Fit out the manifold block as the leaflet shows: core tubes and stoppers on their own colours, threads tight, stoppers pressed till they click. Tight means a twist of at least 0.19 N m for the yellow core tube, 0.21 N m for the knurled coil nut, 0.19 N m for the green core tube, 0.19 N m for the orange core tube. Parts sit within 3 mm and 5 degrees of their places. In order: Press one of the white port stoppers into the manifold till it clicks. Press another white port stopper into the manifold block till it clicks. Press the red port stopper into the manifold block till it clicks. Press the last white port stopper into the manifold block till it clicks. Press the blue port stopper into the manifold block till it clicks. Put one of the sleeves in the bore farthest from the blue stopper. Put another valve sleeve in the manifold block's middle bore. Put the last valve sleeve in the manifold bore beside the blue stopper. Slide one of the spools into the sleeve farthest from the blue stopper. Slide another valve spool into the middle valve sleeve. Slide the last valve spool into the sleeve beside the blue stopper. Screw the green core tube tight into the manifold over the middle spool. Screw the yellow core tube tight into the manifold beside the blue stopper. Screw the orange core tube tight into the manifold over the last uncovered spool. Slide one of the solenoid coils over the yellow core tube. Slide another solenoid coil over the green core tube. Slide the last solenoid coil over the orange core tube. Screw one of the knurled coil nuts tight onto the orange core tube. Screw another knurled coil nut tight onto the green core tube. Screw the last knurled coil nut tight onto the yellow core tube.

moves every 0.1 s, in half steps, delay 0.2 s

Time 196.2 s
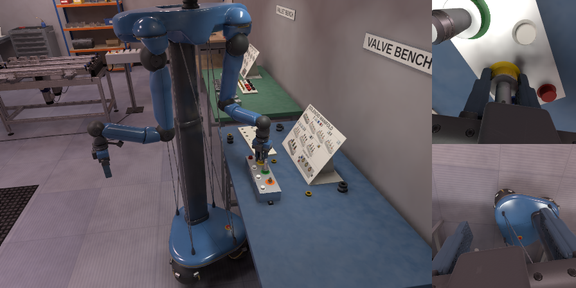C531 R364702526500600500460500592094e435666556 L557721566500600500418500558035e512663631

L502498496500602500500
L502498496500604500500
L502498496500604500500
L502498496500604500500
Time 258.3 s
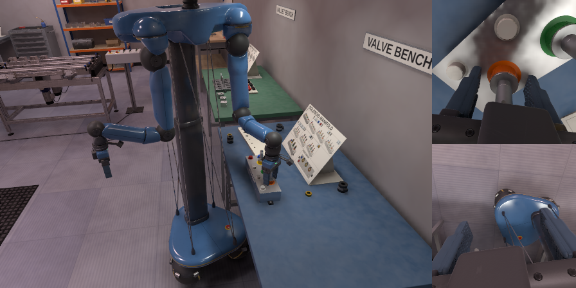C531 R364702526500600500460500592094e435666556 L562719523500600500567500574060e532665597

L500442502
L500444502
L500452500
L502464500500498500500
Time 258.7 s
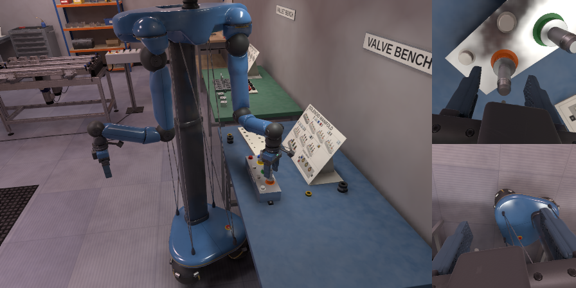C531 R364702526500600500460500592094e435666556 L562708523500600500567500574060e532665596

L509476511500486500500
L519490525500468500500
L533500545500442500500
L546504562500420500500
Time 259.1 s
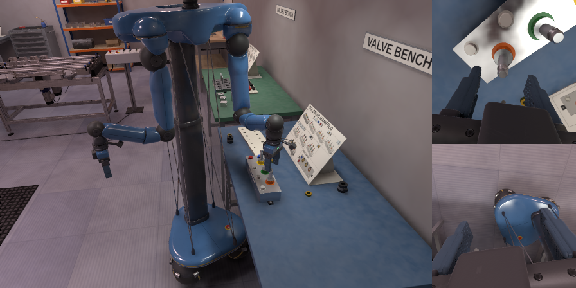C531 R364702526500600500460500592094e435666556 L563699524500600500563500577060e533665595

L556506578500402500500
L559508586500392500500
L559508588502388500500
L557508590502388500500
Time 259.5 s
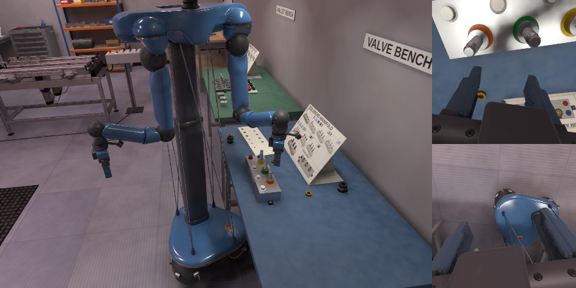C531 R364702526500600500460500592094e435666556 L573700537500600499510501599060e532666602

L554508594502388498500
L550508595502388498500
L544508598500388500500
L537510602500388500500
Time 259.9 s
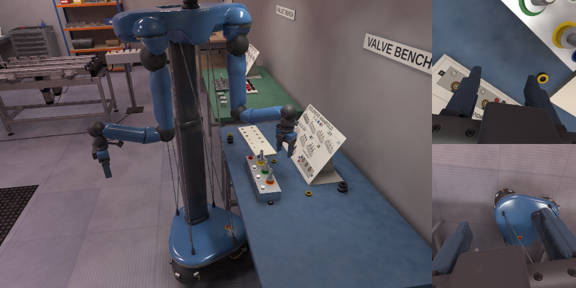C531 R364702526500600500460500592094e435666556 L586702557500600500431500572060e528666608

L529510603502388498500
L525508606502388498500
L516510607502388500500
L512510606502388500500
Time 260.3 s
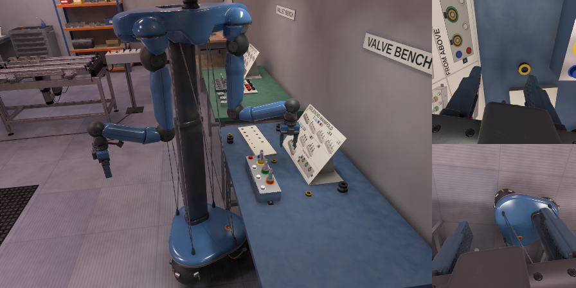C531 R364702526500600500460500592094e435666556 L594704579500600499400500495060e524666611

L508510608502388500500
L506510608502388500500
L504512607502388500500
L504512609502388500500
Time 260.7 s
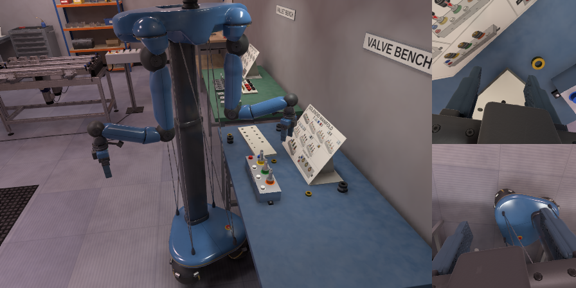C531 R364702526500600500460500592094e435666556 L597706603500600499439499421060e520666611

L506512610502388500500
L508514608502388500500
L508516608504388501500
L510518608504388501500
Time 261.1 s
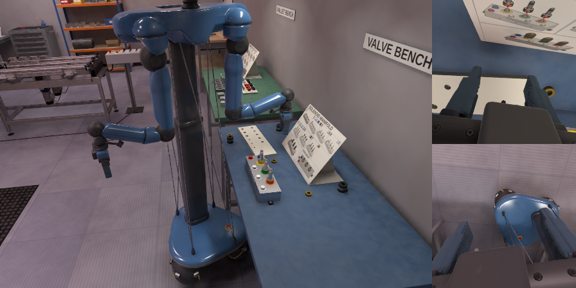C531 R364702526500600500460500592094e435666556 L598708627500600499521499402060e522666609

L512520608502386500500
L514522609502388500500
L514522609502388500500
L514524609502388500500
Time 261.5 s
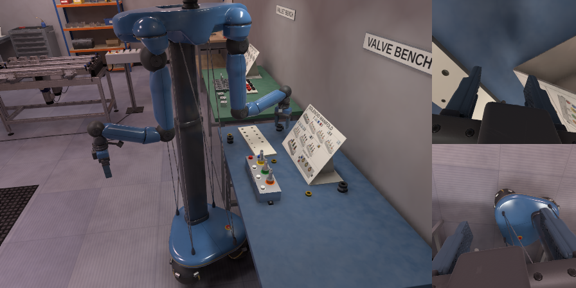C531 R364702526500600500460500592094e435666556 L600713650500600499588500453060e531666613

L515524601502398500500
L515522587502410500500
L512518564502434498500
L507514541502458498500
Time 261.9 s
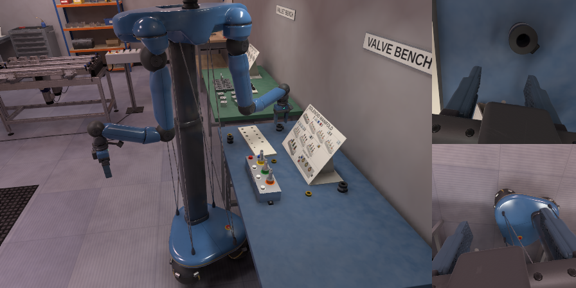C531 R364702526500600500460500592094e435666556 L603718674499600499594501533060e542664623

L504506519502480500500
hold
L502500500
L502500500500500498500
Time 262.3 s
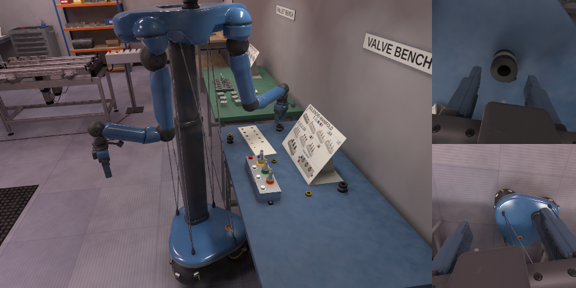C531 R364702526500600500460500592094e435666556 L604721684500600499576501565060e546662629

hold
L500500500500500500500
hold
hold
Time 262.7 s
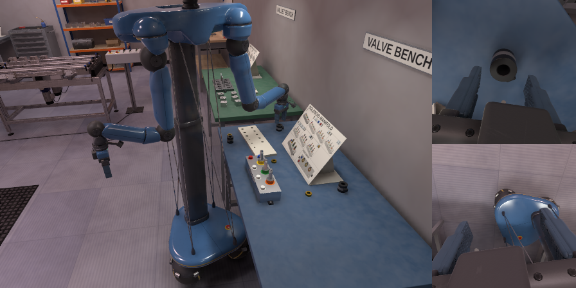C531 R364702526500600500460500592094e435666556 L604721684501600500576500565060e546662629

L498508500
L498518500
L498534500
L500546500
L500550500
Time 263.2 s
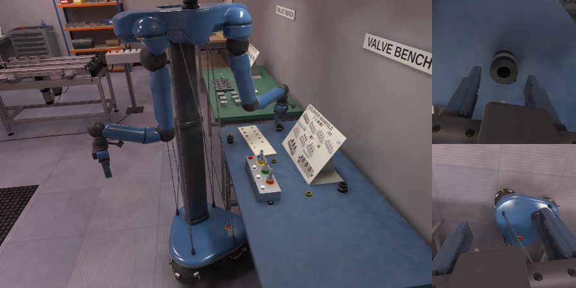C531 R364702526500600500460500592094e435666556 L604723683500600500576500565060e546662629

L500544500
L500532500
L500520500
hold
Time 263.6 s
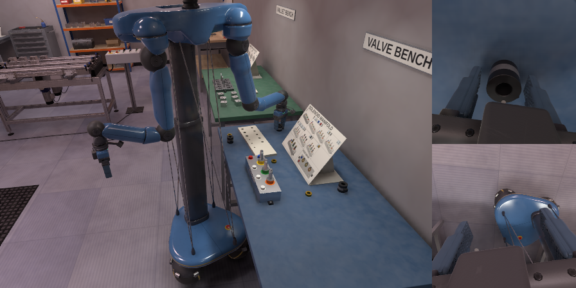C531 R364702526500600500460500592094e435666556 L604734683500600500576500565060e547662629

L500502500
L500500500
hold
L500500500500500500460
L500500500500500500460
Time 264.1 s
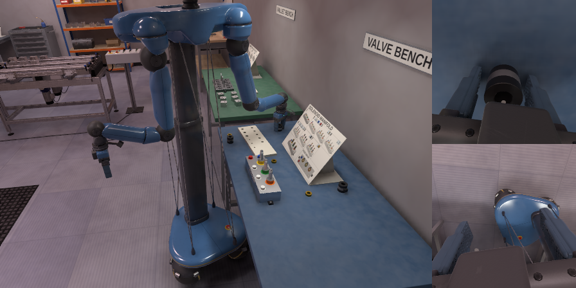C531 R364702526500600500460500592094e435666556 L604736683500600500576500565060e547662630

L500498500500500500460
hold
L500500500500500500460
L500500500500500500490
L500498500500500500490
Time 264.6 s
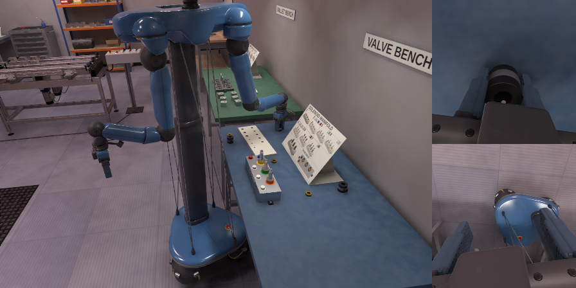C531 R364702526500600500460500592094e435666556 L604736683500600500576500565042e547662630

L500484500500500500490
L500466500
L500454500
L498452500
L498468500
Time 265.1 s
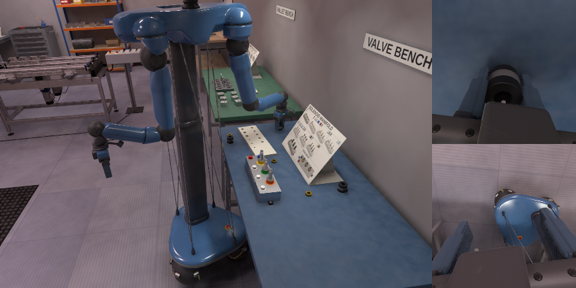C531 R365702526500600500460500592094e435666556 L604733684500600500576500565042e546662629

L500488500
hold
hold
hold
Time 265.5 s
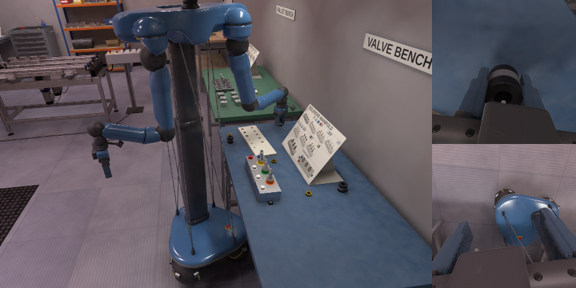C531 R364702526500600500460500592094e435666556 L604726683500600500576500565042e546662629

hold
L497492490500512500500
L497484477500528500500
L495478459500548500500
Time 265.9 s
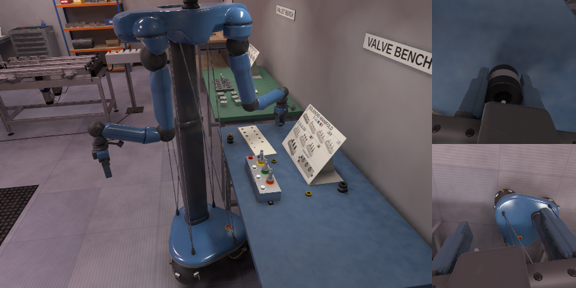C531 R365702526500600500460500592094e435666556 L604726684500600500576500565042e546662629

L493474443500568500500
L491472430500582500500
L490470424498590500500
L490470422498594502500
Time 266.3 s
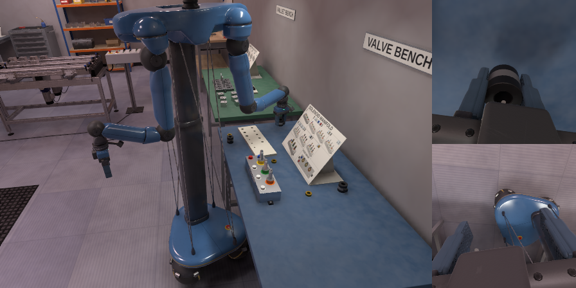C531 R364702526500600500460500592094e435666556 L603722675500600500594500534042e542664623

L492470422500596502500
L494470423500594500500
L494472423498594500500
L494474423498594502500
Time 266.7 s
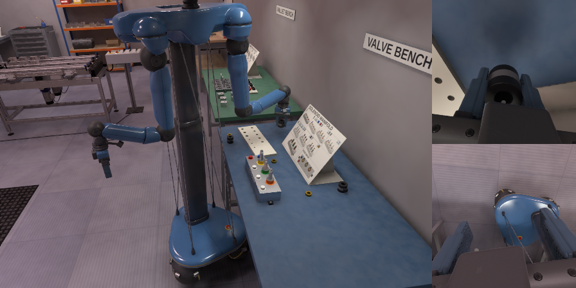C531 R364702526500600500460500592094e435666556 L601715658500600500593500464042e534666615

L494478423500594502500
L494482421500594500500
L496482421498596500500
L498484423498596500500
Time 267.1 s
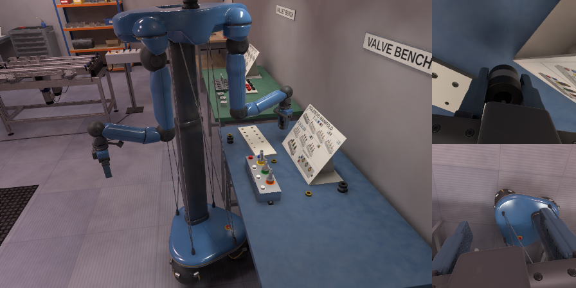C531 R364702526500600500460500592094e435666556 L600710641499600501546501411042e527666611

L500486423498594500500
L502488422500594500500
L502488422500594500500
L498488421498594502500
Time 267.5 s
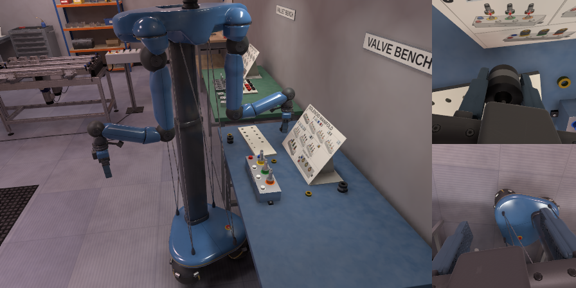C531 R364702526500600500460500592094e435666556 L599707623500600500475500403042e522666609

L496488421498594502500
L496490421500596500500
L492490422500594500500
L483490425498594500500
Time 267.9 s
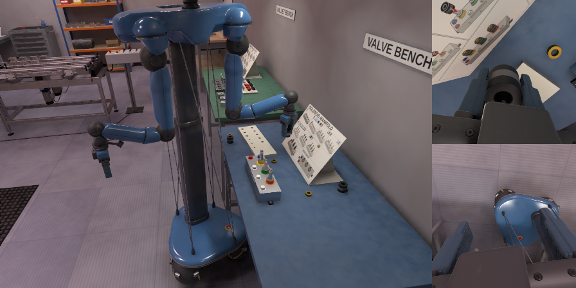C531 R364702526500600500460500592094e435666556 L598704606500600501417500445042e522666610

L475490426498596500500
L464490433500594502500
L454492438500594502500
L445492444498594500500
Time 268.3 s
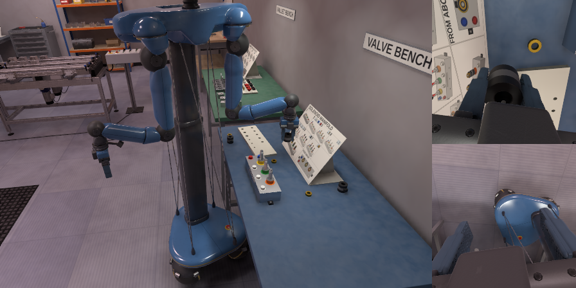C531 R365702526500600500460500592094e435666556 L595702589501600501401501515042e521666612

L438492452498594500500
L433492459498594502500
L432492465500594502500
L430492467500594500500
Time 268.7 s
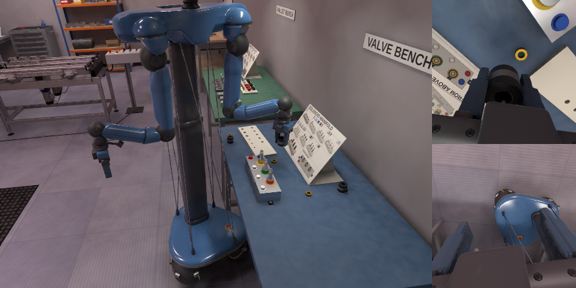C531 R364702526500600500460500592094e435666556 L583701577501600501436500577042e517666616

L429494471500594502500
L433498475500586502500
L440500478498576502500
L456504484498556502500
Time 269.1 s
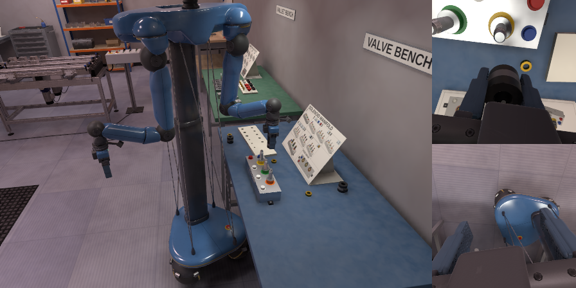C531 R364702526500600500460500592094e435666556 L567699569501600501503499600042e513664623

L473506490500534500500
L489504494500516500500
hold
L500500500
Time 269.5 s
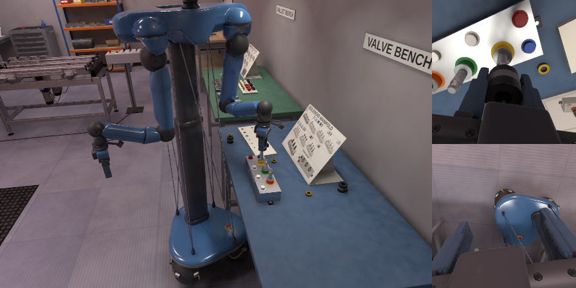C531 R364702526500600500460500592094e435666556 L557700566501600500545500589042e513663629

L500500500500500500500
hold
L498498500500502500500
L498502500
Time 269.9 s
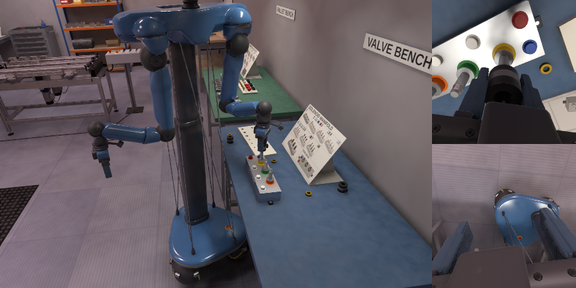C531 R364702526500600500460500592094e435666556 L557700566500600500547500588042e513663629

L498510500
L498516500
L500524500
L500530502
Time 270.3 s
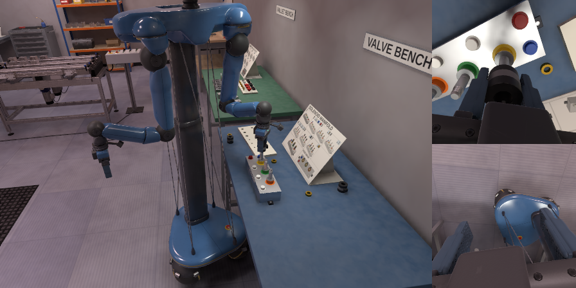C531 R364702526500600500460500592094e435666556 L557702566500600500548500588042e513663629

L500534502
L500536500
L500534500
L500528500
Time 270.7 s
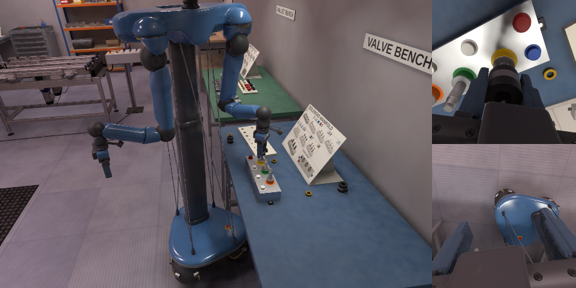C531 R364702526500600500460500592094e435666556 L557708566500600500548500588042e512663631

L500520500
L500512500
L500506500
hold
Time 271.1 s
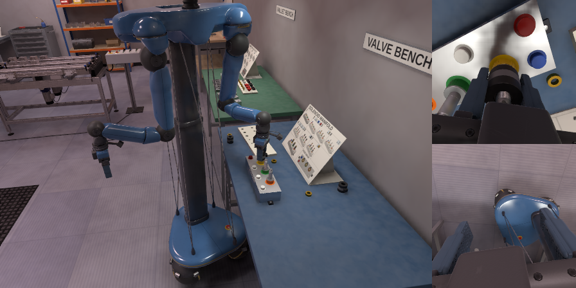C531 R364702526500600500460500592094e435666556 L557715566500600500548500588042e512663631

hold
L500502500500500500514
L500502500500500500513
hold
hold
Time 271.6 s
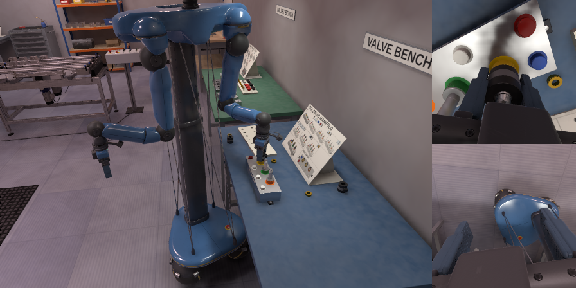C531 R364702526500600500460500592094e435666556 L557716566500600500548500588042e512662631

L500490500
L500470500
L500454500
L500446500
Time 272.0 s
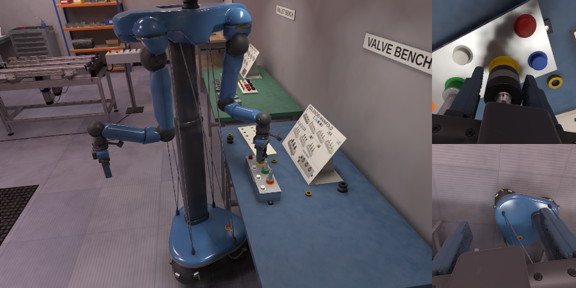C531 R364702526500600500460500592094e435666556 L557715566500600500548500588055e512663631

L500444500
L500450500
L509464507500480500500
L526482519500444500500
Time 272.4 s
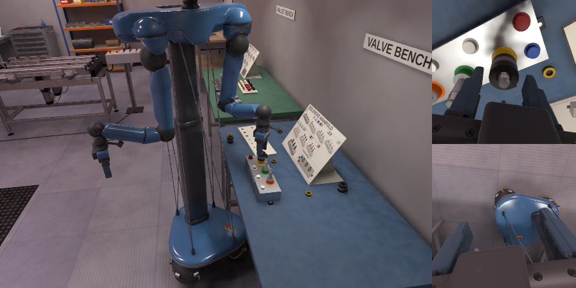C531 R364702526500600500460500592094e435666556 L557704566500600500548500588055e513663630

L539496527500420500500
L543504530500412500500
L533506524500432500500
L515502510502468500500
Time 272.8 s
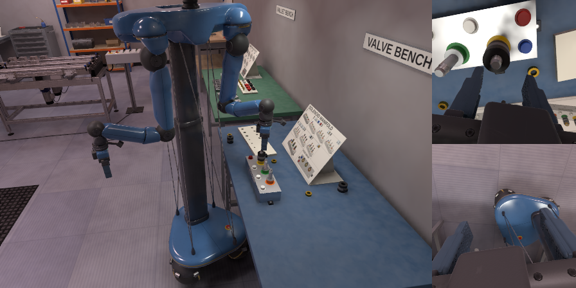C531 R364702526500600500460500592094e435666556 L562699569500600499514500599055e511663627

hold
hold
hold
L500500502 B501499500
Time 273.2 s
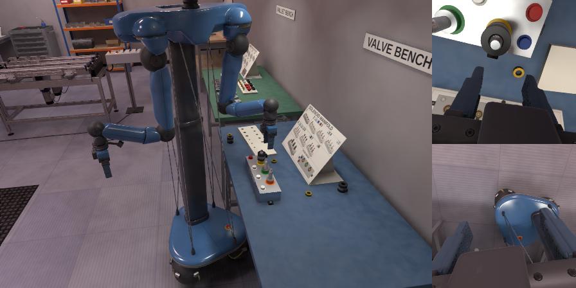C531 R364702526500600500460500592094e435666556 L566700572500600500482500598055e511664625

B506497498
B512494496
B518491494
B524488493
